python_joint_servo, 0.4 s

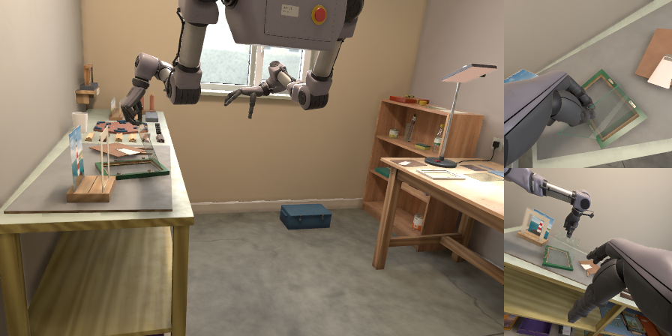R joints 23 9 86 69 -89 -57, 538 -133 262, -1 45 -89, 34 84 42, 96, tips 15 -12 123, 26 105 124, 5 106 125, -16 106 122, -40 102 103. L joints 26 -2 76 -18 -101 88, 545 292 211, 3 -37 -93, 0 -93 37, 0, tips 15 -43 124, 21 -54 125, 5 -53 125, -12 -43 55, -28 -40 50. Torso joints 768. Base. Camera -949 560 496, 85 -45 -29, -44 -89 8
right.servo_j([0.399, 0.150, 1.506, 1.199, -1.549, -0.997])
right.gripper.move(0.096)
right.move_thumb(0.015, -0.012, 0.123)
right.move_index(0.026, 0.105, 0.124)
right.move_middle(0.005, 0.106, 0.125)
right.move_ring(-0.016, 0.106, 0.122)
right.move_little(-0.040, 0.102, 0.103)
left.servo_j([0.459, -0.038, 1.335, -0.309, -1.762, 1.534])
left.gripper.move(0.000)
left.move_thumb(0.015, -0.043, 0.124)
left.move_index(0.021, -0.054, 0.125)
left.move_middle(0.005, -0.053, 0.125)
left.move_ring(-0.012, -0.043, 0.055)
left.move_little(-0.028, -0.040, 0.050)
torso.move(0.768)
base.move(0.000, 0.000, 0.000)

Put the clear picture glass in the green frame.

left.servo_j([0.453, 0.011, 1.347, -0.203, -1.765, 1.539])
left.move_thumb(0.015, -0.042, 0.124)
left.move_index(0.021, -0.055, 0.125)
left.move_middle(0.005, -0.054, 0.125)
